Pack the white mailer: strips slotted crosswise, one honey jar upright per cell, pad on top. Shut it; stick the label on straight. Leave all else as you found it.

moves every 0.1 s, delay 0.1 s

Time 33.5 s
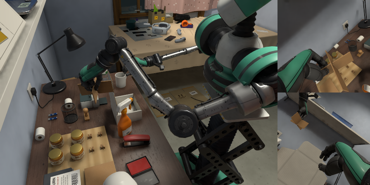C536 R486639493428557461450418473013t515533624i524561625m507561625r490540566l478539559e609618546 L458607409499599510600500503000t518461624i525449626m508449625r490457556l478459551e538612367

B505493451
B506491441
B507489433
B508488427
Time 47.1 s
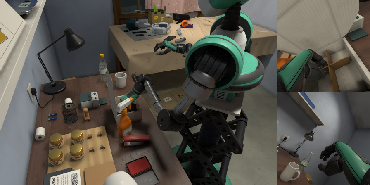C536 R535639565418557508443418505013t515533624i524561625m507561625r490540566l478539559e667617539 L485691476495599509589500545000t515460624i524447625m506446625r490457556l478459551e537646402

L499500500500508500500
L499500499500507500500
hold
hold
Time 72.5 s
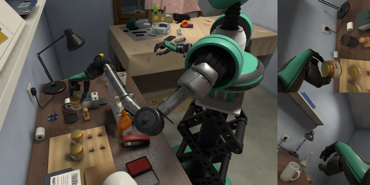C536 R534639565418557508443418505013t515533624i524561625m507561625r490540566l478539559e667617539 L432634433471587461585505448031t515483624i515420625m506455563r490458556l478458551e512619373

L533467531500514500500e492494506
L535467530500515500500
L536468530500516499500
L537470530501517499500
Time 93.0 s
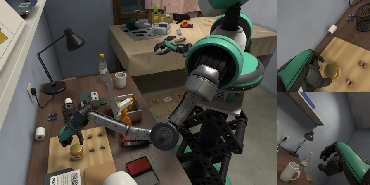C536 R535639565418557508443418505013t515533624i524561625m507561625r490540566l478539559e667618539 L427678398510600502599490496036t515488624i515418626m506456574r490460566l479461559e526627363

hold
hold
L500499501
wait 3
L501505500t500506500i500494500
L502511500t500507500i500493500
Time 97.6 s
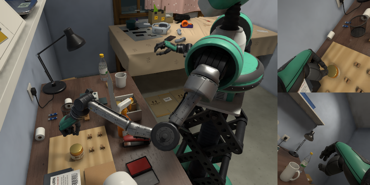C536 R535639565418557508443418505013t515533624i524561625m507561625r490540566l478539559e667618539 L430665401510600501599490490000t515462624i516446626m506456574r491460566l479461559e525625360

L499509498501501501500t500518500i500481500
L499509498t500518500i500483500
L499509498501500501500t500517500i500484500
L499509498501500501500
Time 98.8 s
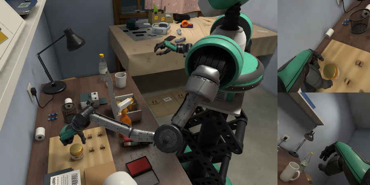C536 R535639565418557508443418505013t515533624i524561625m507561625r490540566l478539559e667618539 L429677399506600505599495487046t515495625i515411626m506456574r491460566l479461559e528628361

L499510498501500501500
L499512498
L499513499
L500513500
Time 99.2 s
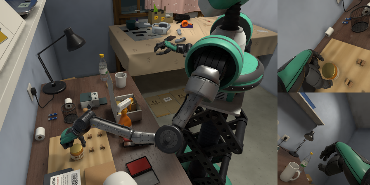C536 R535639565418557508443418505013t515533624i524561625m507561625r490540566l478539559e667618539 L428682398505600506599496487046t515495625i515411626m506456574r491460566l479461559e529629362

L500514500
L500510500
L500504500
hold
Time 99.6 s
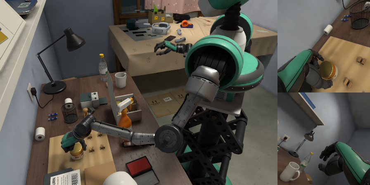C536 R535639565418557508443418505013t515533624i524561625m507561625r490540566l478539559e667618539 L428687398505600506599496487046t515495625i515411626m506456574r491460566l479461559e529630363

hold
Lt500498500i500501500
Lt500496500i500503500
hold
Lt500496500i500503500
Lt500497500i500503500
Lt500497500i500503500
Lt500497500i500503500
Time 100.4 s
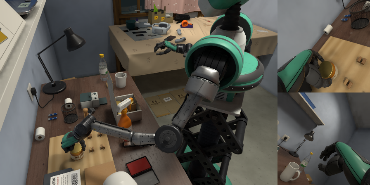C536 R535639565418557508443418505013t515533624i524561625m507561625r490540566l478539559e667618539 L428687398505600506599496487038t515490625i515416626m506456574r491460566l479461559e529630363

Lt500497500i500504500
Lt500497500i500504500
Lt500497500i500499500
Lt500496500
Li500505499
Lt501488498i501515498m500500497r499500497l500499498
Lt501479496i501522496l500500497
L500499500t502478495i502522496m500500497r500500497l501500497
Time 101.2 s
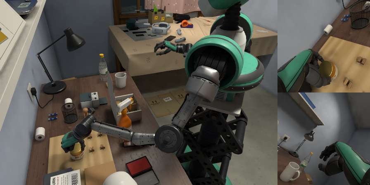C536 R535639565418557508443418505013t515533624i524561625m507561625r490540566l478539559e667618539 L428687398505600506599496487032t515485624i515419625m506456573r490460565l479461558e529630363

L500494500t501476495i502524496m500500497r500500497l501499497
L500487500m500500497r500500497l501499498
L500476500m500500497r500500497l500500498
L501471501501500500500m500500497r500500497l500500498
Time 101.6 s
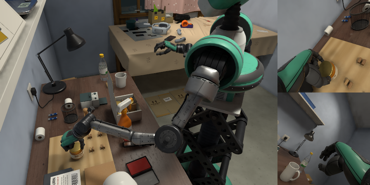C536 R534639565418557508443418505013t515533624i524561625m507561625r490540566l478539559e667618539 L428684398505600506599496487031t515484624i515420625m507456569r490460561l479460555e529630363

L502473503
L502481503m500500497r500499497l500499498
L501489501
Lm500500497
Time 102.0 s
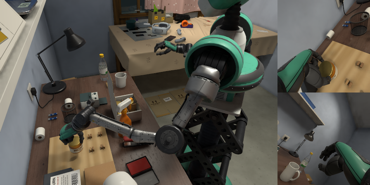C536 R535639565418557508443418505013t515533624i524561625m507561625r490540566l478539559e667618539 L429674399504600507599497487031t515484624i515420625m507456566r490460558l479460552e529628360

hold
Lm500499498r500499499l500499499
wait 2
Lr499498499
hold
L501499500
hold
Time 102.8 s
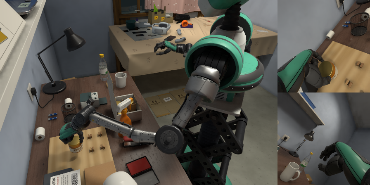C536 R535639565418557508443418505013t515533624i524561625m507561625r490540566l478539559e667618539 L429674399505600507599496487032t515484624i515420625m507455563r490457556l478458551e529627360

hold
L500497501
L503491505500502500500
L506482511500503500500
L511471519500505500500
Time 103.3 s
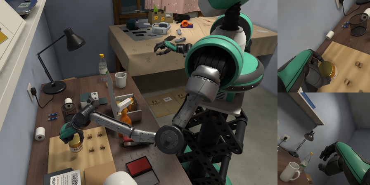C536 R534639565418557508443418505013t515533624i524561625m507561625r490540566l478539559e667618539 L429673400505600507599496486032t515484624i515420625m507455563r490457556l478458551e529627360

L514462525500507500500
L517458529500508500500
L519457530500508500500
L522456529500509500500
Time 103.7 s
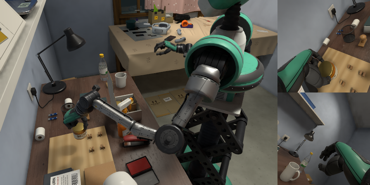C536 R535639565418557508443418505013t515533624i524561625m507561625r490540566l478539559e667618539 L435659409505600506597497477032t515484624i515420625m507455562r490457556l478458551e528625358

L524457528500510500500
L526458528500510499500
L529459527500511499500
L533461525500512499500
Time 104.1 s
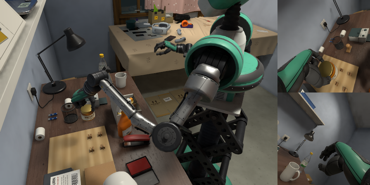C536 R535639565418557508443418505013t515533624i524561625m507561625r490540566l478539559e667618539 L445641421505600505593497464032t515484624i515420625m507455562r490457556l478458551e525622358

L536464523501512499500
L540467521501513499500
L544471519500514500500
L546475521500513500500
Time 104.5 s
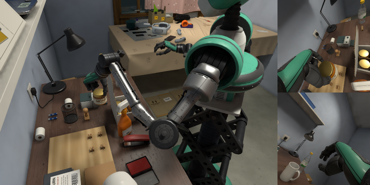C536 R535639565418557508443418505013t515533624i524561625m507561625r490540566l478539559e667618539 L460626431506600504586497448032t515484624i515420625m507455562r490457556l478458551e522619358

L546481525500512499500
L543489532500511499500
L537498539501508499500
L528509544501504499500
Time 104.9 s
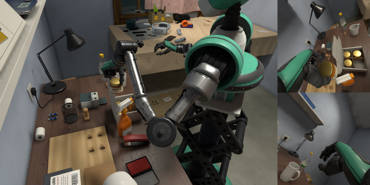C536 R535639565418557508443418505013t515533624i524561625m507561625r490540566l478539559e667618539 L479619442506600502575497434032t515484624i515420625m507455562r490457556l478458551e520618359

L520518547
L514526546500498499500
L510532542500495499500
L509540534501492500500
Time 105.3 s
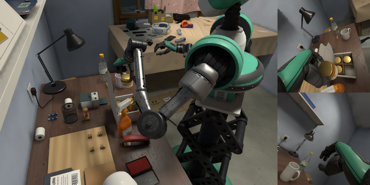C536 R535639565418557508443418505013t515533624i524561625m507561625r490540566l478539559e667618539 L489626461507600502573496432032t515484624i515420625m507455562r490457556l478458551e514622372

L509546527501490501500
L508551517501489501500
L507553509500489500500
L506553504500490500500
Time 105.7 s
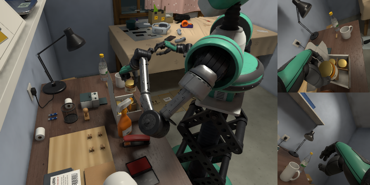C536 R535639565418557508443418505013t515533624i524561625m507561625r490540566l478539559e667618539 L492644473507600503582496442032t515484624i515420625m507455562r490457556l478458551e518630379

L504550501500492500500
L503539499
L502526498
L500513498
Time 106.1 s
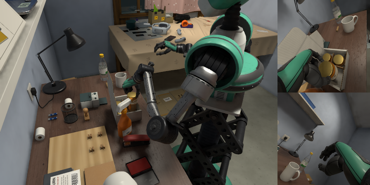C536 R535639565418557508443418505013t515533624i524561625m507561625r490540566l478539559e667618539 L494665474507600504587496452032t515484624i515420625m507455562r490457556l478458551e526635377

hold
hold
hold
L501507500
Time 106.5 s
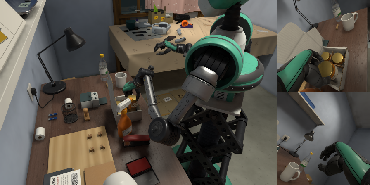C536 R535639565418557508443418505013t515533624i524561625m507561625r490540566l478539559e667618539 L494668473507600504588496452032t515484624i515420625m507455562r490457556l478458551e527636376

L502516500
L502526500
L500531500
L500533500
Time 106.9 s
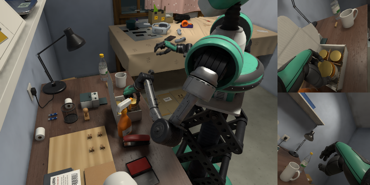C536 R535639565418557508443418505013t515533624i524561625m507561625r490540566l478539559e667618539 L495677473507600504588496452032t515484624i515420625m507455562r490457556l478458551e529637376

L501530500
L500523499
L501515499
L500507500
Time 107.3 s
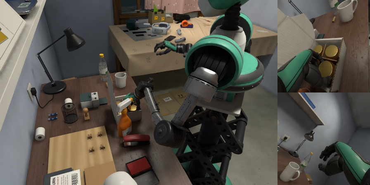C536 R535639565418557508443418505013t515533624i524561625m507561625r490540566l478539559e667618539 L495689473507600504588496452032t515484624i515420625m507455562r490457556l478458551e532639376

hold
hold
hold
L500499500
hold
hold
hold
L500499500
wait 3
L500500500t500483497i502517497
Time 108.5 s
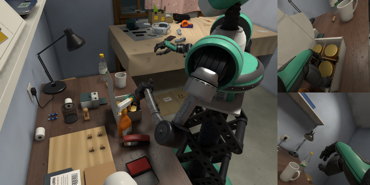C536 R535639565418557508443418505013t515533624i524561625m507561625r490540566l478539559e667618539 L495689473507600504588496452032t515484624i515420625m507455562r490457556l478458551e533639376

Lt500495500i501505500
Lt500501500i500499500
Lt500501500
L500498500t500501500i499498500
L500490500t500501500i500499500
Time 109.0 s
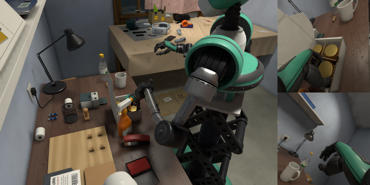C536 R535639565418557508443418505013t515533624i524561625m507561625r490540566l478539559e667618539 L495689473507600504588496452035t514486624i515418625m507455562r490457556l478458551e533639376

L500479500
L500464502500500501500t500502500m500501502r500501502l500501501
L499455504499502502500i500502500m500501506r500502504l500501504
L498458507497508504500t500501500m500502507r501503505l500501503
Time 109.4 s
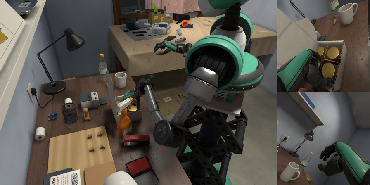C536 R535639565418557508443418505013t515533624i524561625m507561625r490540566l478539559e667618539 L495681474506600505588497452036t514487624i515417625m507455563r490457556l478459551e531638376

L498467509495513506500t501500500m500501507r500501506l501501505
L498477509494516508500m500500506
L499485508494516508500r500500504l500500503
L499488508494516508500l500500502
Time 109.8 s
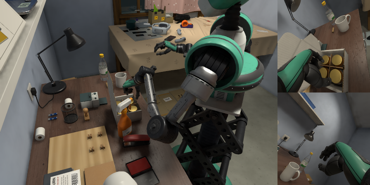C536 R535639565418557508443418505013t515533624i524561625m507561625r490540566l478539559e667618539 L494666477498600498579501438035t515488624i515419625m507457572r490459563l478460556e525635379

L499487508494516509500r500500502l500500502
L498485508494517509500
L498481509494517508500r500500501
L499473510495516509500l501501501
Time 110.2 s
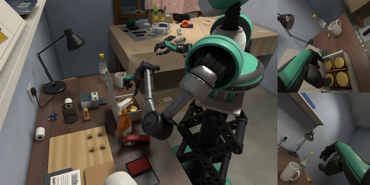C536 R535639565418557508443418505013t515533624i524561625m507561625r490540566l478539559e667618539 L492661480483598491561503421036t515488624i515419625m507456574r490460566l478460559e520632381

L499464511495516509500e482486512
L499457512495515509500m500500501e479483515
L499455511495514508500
L500463508496511506500
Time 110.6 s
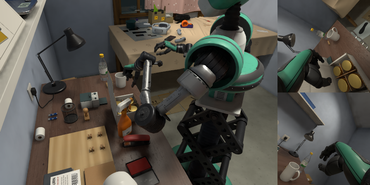C536 R535639565418557508443418505013t515533624i524561625m507561625r490540566l478539559e667618539 L491646484468594489541503409036t515488624i515419625m507456574r490460566l479461560e512627386

L500475504497507503500
L500488502499504501500
hold
hold
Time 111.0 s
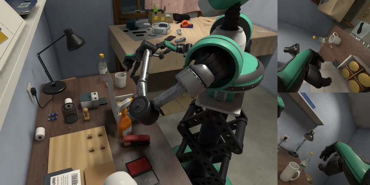C536 R535639565418557508443418505013t515533624i524561625m507561625r490540566l478539559e667618539 L491635487461591489529501404036t515488624i515419625m506456575r490460566l479461560e508622391

hold
hold
B500500501
B499498509
B499496523
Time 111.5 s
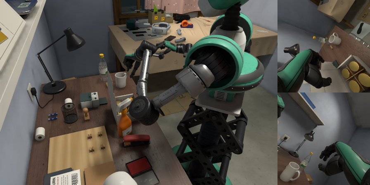C536 R534639565418557508443418505013t515533624i524561625m507561625r490540566l478539559e667618540 L491635486461591490529502404036t515488624i515419625m506456575r490460566l479461560e508622391

B498493538
B497490551
L500499500 B496488562
B496487569
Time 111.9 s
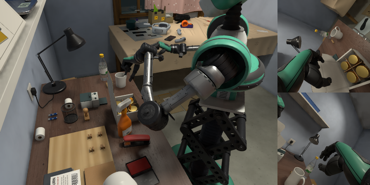C536 R522639558418557497443418498013t515533624i524561625m507561625r490540566l478539559e659618548 L489635475463592485541502409036t515488624i515419625m506456575r490460566l479461560e516622383

B496487573
L500500500 B496487573
B496487569
B497488562
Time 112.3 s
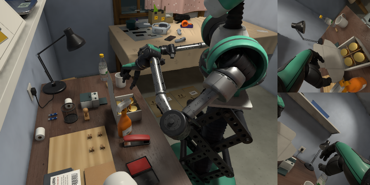C536 R505639543420557480445418486013t515533624i524561625m507561625r490540566l478539559e640618562 L489635455467592477559502419036t515488624i515419625m506456575r490460566l479461560e535622371

B497491552
B498493538
B498496522
hold
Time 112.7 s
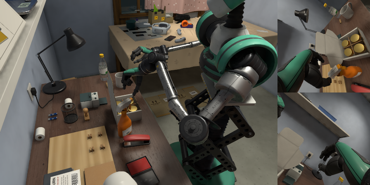C536 R495639532424557469447418479013t515533624i524561625m507561625r490540566l478539559e625618570 L492635443470591473570502428036t515488624i515419625m506456575r490460566l479461560e550622365

hold
hold
hold
L497507499t500499500i500502500
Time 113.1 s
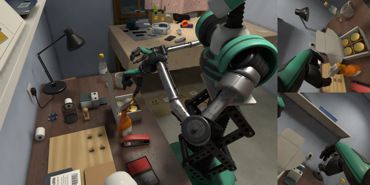C536 R495639531424557469447418478013t515533624i524561625m507561625r490540566l478539559e623618571 L492635442470592473570502429036t515488624i515419625m506456575r490460566l479461560e552622365

L493515497t500498500
L490522494t500490499i501509499m500500498r500500498l500499499
L489525494t500496500i500503500m499500500r499500500l500499500
L490525493t500492499i501508499m500500499r500500499l500500499
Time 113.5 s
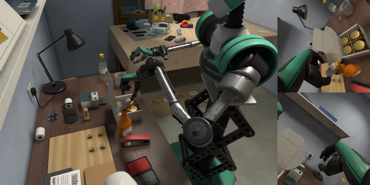C536 R495639531424557469447418478013t515533624i524561625m507561625r490540566l478539559e624618571 L489642440470592473570501429027t515483624i515425625m506456574r490460565l479461559e554624364

L491522494t500502500i500497500m500500501r500500501l500500501
L493518495
L495514496
L498508497
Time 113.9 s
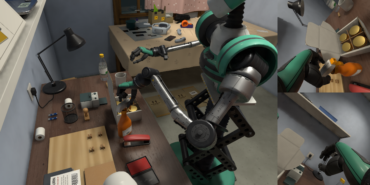C536 R495639531424557469447418478013t515533624i524561625m507561625r490540566l478539559e624618571 L485651438470592473570501429028t515483624i515423625m506456574r490460566l479461560e557625362

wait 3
L500500500
hold
hold
L500500499
hold
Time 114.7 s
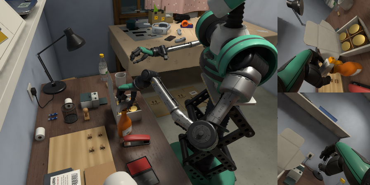C536 R495639531424557469447418478013t515533624i524561625m507561625r490540566l478539559e624618570 L485652438470592473570502429029t515483624i515422625m506456574r490460566l479461560e558626362

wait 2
Lt500495500i500504500
hold
Li500504500
Lt500497500i500503500
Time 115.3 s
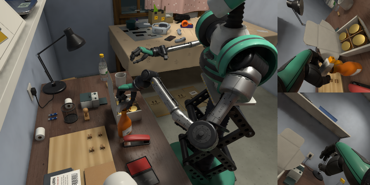C536 R495639531424557469447418478013t515533624i524561625m507561625r490540566l478539559e624618570 L485652437470592473570502429024t515480624i515425625m506456574r490460566l479461560e558626361

Lt500497500i500503500
Li500504500
Lt500497500
Lt500497500i500503500
Lt500497500i500503500
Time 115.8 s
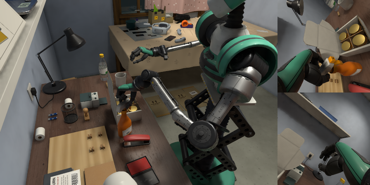C536 R495639531424557469447418478013t515533624i524561625m507561625r490540566l478539559e624618570 L485652437470592473570502429017t515476624i515430625m506456574r490460566l479461560e558626361

Lt500497500i500503500
Lt500497500i500503500
Lt500497500i500503500
Lt499497500i499499500
Lt499497500
Lt500497500
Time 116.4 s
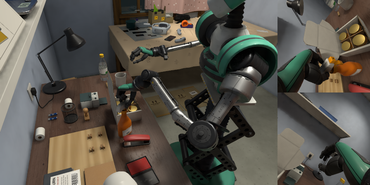C536 R495639531424557469447418478013t515533624i524561625m507561625r490540566l478539559e624618570 L485652437470592473570502429011t515471624i515432625m506456574r490460566l479461560e558626361

Lt500501500
Lt501492498i502509498m500500499r500500499l500500499
Lt502483494i503519495m500500497r500500497l500500497
Lt503476491i504524492l501500497
Lt502477491m500500497r500500497
L501499500t502477491m500500497r500500497l501499498
L501497501m500500497l501500498
L500494501i502523491m500500497r500500497l500500498
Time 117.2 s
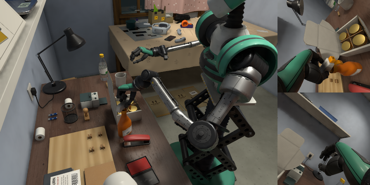C536 R495639531424557469447418478013t515533624i524561625m507561625r490540566l478539559e624618570 L485652437470592473570502429007t516468624i517435625m506456570r490460562l479460557e558626361

L500491500m500500497r500500497l500500498
L500490500
Li504523492m500500497r500499497l500499498
L501495501
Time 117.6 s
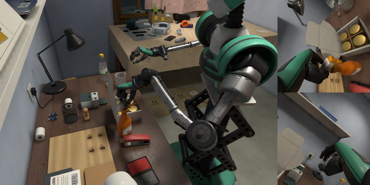C536 R494639531424557469447418478013t515533624i524561625m507561625r490540566l478539559e624618570 L485650437470592473570501429007t516468624i515435625m507456567r490460559l479460554e557625362

Lm500500497l500499498
hold
Lm500499498r500499499
hold
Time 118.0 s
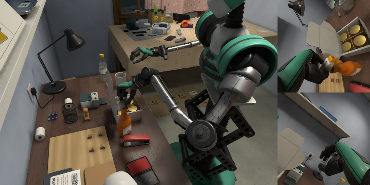C536 R494639531424557469447418478013t515533624i524561625m507561625r490540566l478539559e624618570 L485649437470592473570501429007t516468624i515435625m507456563r490459557l478459552e557625362

L501497500
Li504523491r499498499l500499499
hold
hold
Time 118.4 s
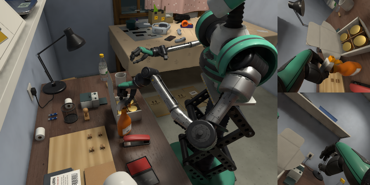C536 R494639531424557469447418478013t515533624i524561625m507561625r490540566l478539559e624618570 L485649437470592473570502429008t516468624i515435625m507455562r490458556l478458551e557625362

L501489498
L501480496
L498474491
L492475485
